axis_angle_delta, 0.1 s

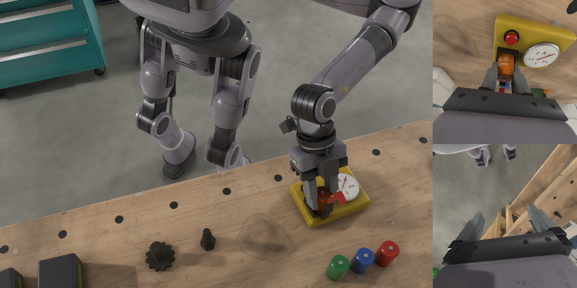R 302 54 365, 0 0 -100, 0 100 0, 94. L 405 569 72, 27 34 -90, -77 63 1, 32. Camera 832 607 814, -49 -32 -82, -50 87 -4

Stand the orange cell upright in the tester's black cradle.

right position: 0.0 0.0 0.0
left gripper: 4.4
